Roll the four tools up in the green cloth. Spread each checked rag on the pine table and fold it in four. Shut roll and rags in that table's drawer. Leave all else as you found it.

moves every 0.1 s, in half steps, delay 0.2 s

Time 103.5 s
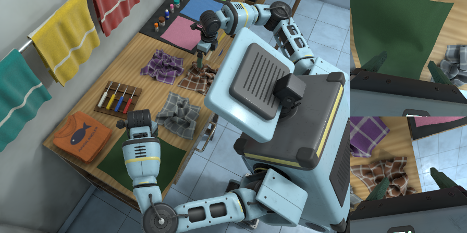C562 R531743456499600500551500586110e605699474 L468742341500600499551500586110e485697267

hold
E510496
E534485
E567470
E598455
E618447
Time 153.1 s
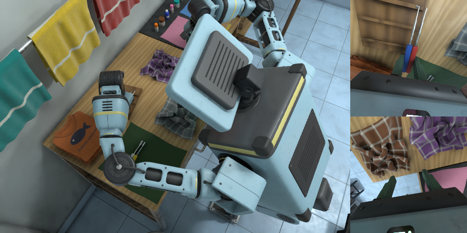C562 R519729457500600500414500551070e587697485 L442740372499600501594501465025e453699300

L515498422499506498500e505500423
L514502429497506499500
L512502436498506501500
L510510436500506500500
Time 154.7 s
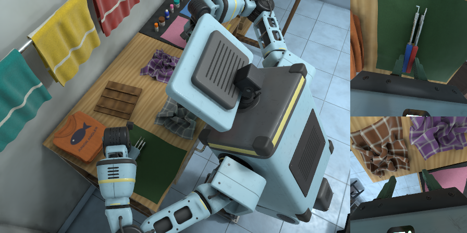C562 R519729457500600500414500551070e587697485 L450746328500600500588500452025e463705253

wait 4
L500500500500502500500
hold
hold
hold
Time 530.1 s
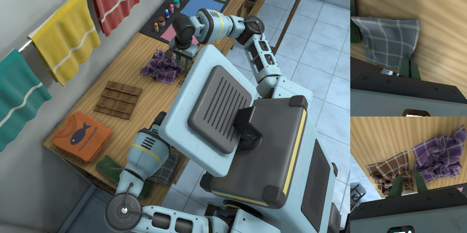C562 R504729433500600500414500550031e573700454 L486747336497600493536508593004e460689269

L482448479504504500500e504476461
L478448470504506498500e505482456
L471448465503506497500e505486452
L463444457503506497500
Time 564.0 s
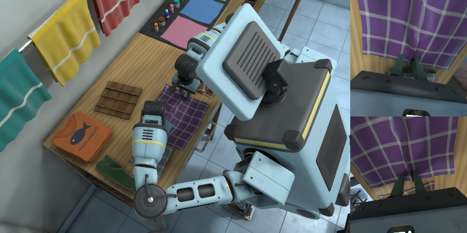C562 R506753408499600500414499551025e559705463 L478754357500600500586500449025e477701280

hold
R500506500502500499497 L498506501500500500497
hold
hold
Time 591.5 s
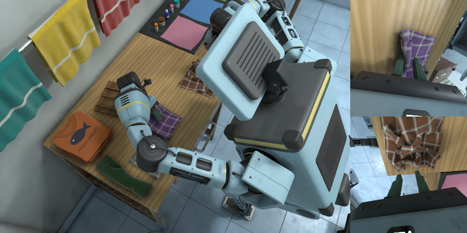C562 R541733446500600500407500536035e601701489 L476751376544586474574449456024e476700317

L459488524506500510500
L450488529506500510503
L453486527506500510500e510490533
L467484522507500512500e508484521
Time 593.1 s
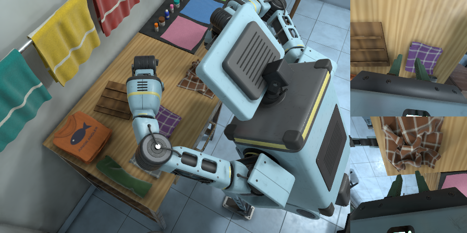C562 R541733446500600500407500536035e602699488 L470733390500600500586500449034e480684314

R502500499500494500500 L511500503
R503500498500488500500 L525500506
R506502499500486500500 L543500514e506490506
R508502498500486500500 L560500518e508486514
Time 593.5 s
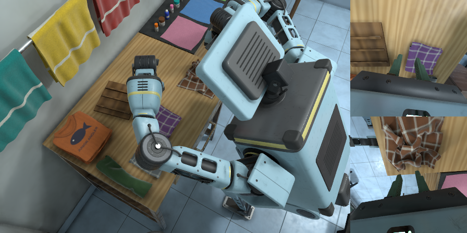C562 R541733446500600500406500533035e602699489 L472733390500600500586500449034e480684314

R511502498500488500500 L578500522e509486520
R510504497500488500500 L588502527e513486530
R511504496500486500500 L593502529e516484535
R512504497500486500500 L598502528
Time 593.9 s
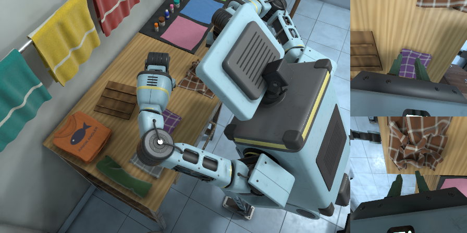C562 R543733446500600500403500523035e603700489 L486733394500600500586500449034e482681319

R512504497500488500500 L598502528
R511506496500488500500 L594504526
R509506495500488500500 L585504522
R509508495500488500500 L576506518e525484539
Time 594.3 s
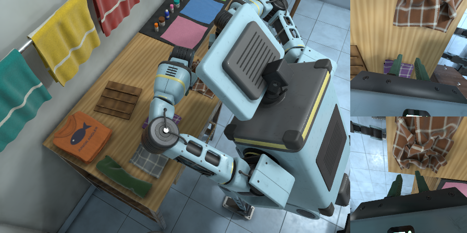C562 R546734445500600500401500512035e605701489 L510734401500600500586500449034e486678328

R509514495500488500500 L567512516e523488535
R509520495500490500500 L562522515
R507528496500490500500 L555534511
R507530496500490500500 L552540509
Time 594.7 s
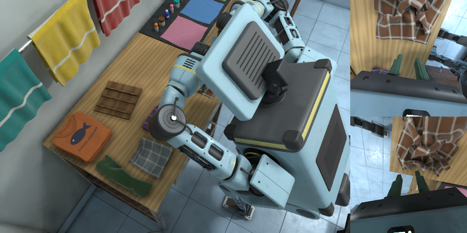C562 R548737443500600500400500503035e606703490 L525736405500600500586500449034e491676336

R505526497500490500500 L539536507
R502520496498492501500 L528526504
R501512497500494500500 L513514502
L503504501
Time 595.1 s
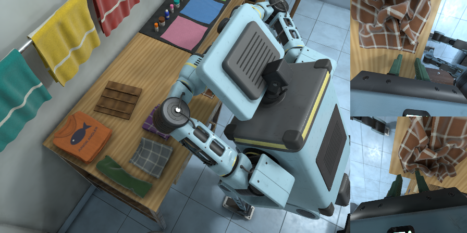C562 R549743443500600500400500497035e607706490 L533743407500600500586500449034e493679342

L500500500
hold
R500500500 L500502500
R500510500 L498510501
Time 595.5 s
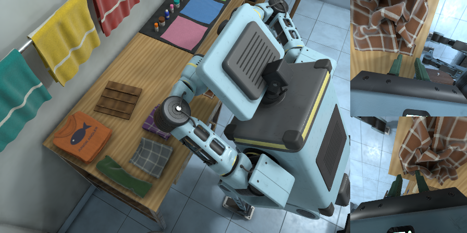C562 R549744443500600500400500495035e607706490 L534744407500600500586500449034e493679343

R498522501 L498522501
R497532499499500498500 L498534504e499510505
R497540499499500498497 L498540504499500498500
R497536499 L498536504
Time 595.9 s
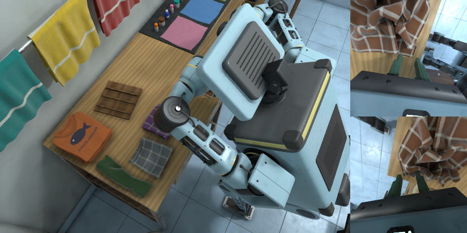C562 R549749443501600500400501495035e607708490 L534750407500600500586500449034e493681343

R498526501 L497526502
R500514500 L498512501
hold
hold
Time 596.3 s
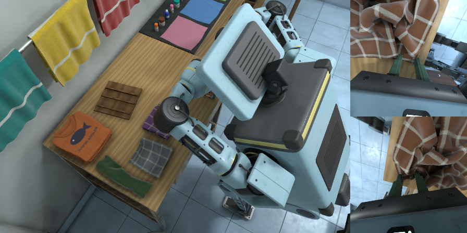C562 R548753443500600500400500495032e607711491 L534754408501600500586499449034e493684344

L500506500499500498497
hold
hold
hold
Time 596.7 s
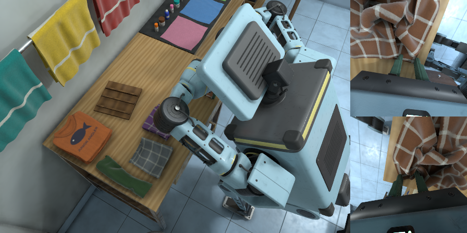C562 R548753443500600500400500495032e607711491 L534754408501600500586499449031e492684344

R497506499501500497495 L496506500499502498495
R495506499 L490506503
R493506500499500498495 L490506506499500498495
R493506500 L490506506
R493506500499500498495 L490506506498500501495
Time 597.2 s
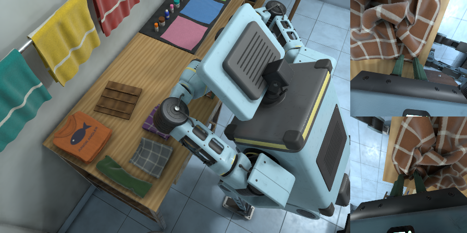C562 R547753442500600500400500495023e606711490 L533754408501600500586499449020e492685344

R491506501 L489506504
R491506501502500499495 L492506502499500498495
R489506502
R491504501499500498496 L498504501500500500497
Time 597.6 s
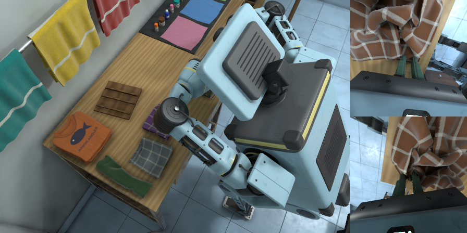C562 R546753442501600500400501495013e604711490 L531754409501600500586499449009e492685344

hold
R500504500500500500497 L500504500498500501497
hold
hold
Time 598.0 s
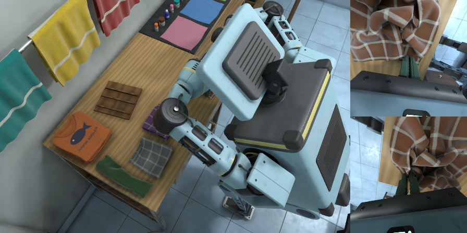C562 R544753442501600500400501495004e603711490 L530754410501600500586499449000e492685344

hold
L503490498
L507478496500500500513
L512482493
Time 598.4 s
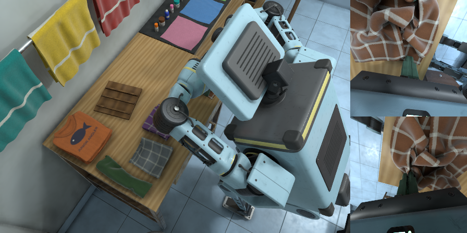C562 R544753442501600500400501495004e603711490 L531753409501600500586499449000e492685344

L517494490501500502518e505484497
L519500489
L518500492
L511510496
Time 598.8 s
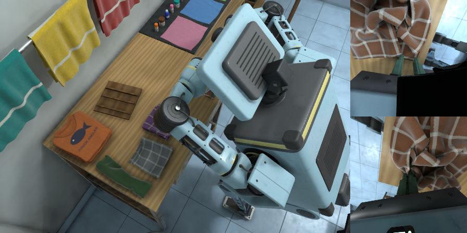C562 R544753442501600500400501495004e603711490 L534751407499600500586501449025e493682344

L503516498499500498504
L497512502
L491504505500498500503
L490502506
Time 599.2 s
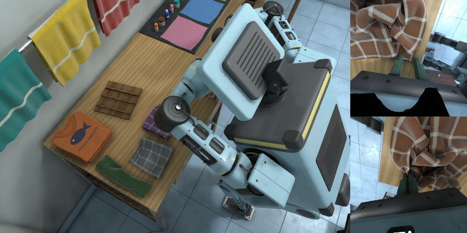C562 R544753442501600500400501495004e603711490 L535753407500600500586500448029e493683344

L490502506500500500500
L493504504
L497506502
L500506500
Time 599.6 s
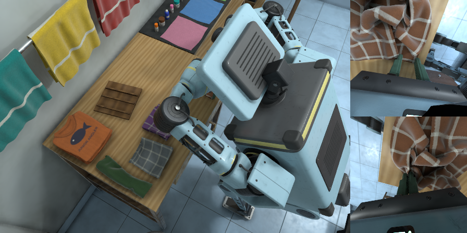C562 R544753442501600500400501495004e603711490 L533754408500600500586500449032e493684345

L500508500
hold
hold
hold
L498506501499500498495
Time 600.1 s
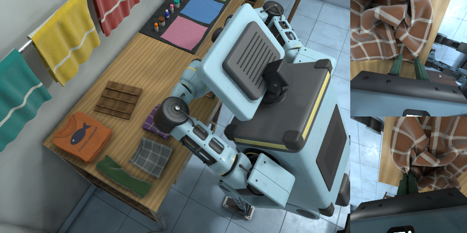C562 R544753442501600500400501495004e603711490 L533754408500600500586500449032e493684345

L495506503
L493508504500500500495
L493506504500500500495
L493506504
L493506504499500498495
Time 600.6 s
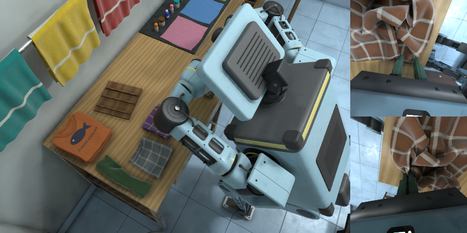C562 R544753442501600500400501495004e603711490 L532754409499600501586501449022e492684344

L491506505
L490506503497500499495
L492506502
L497506502500500500497
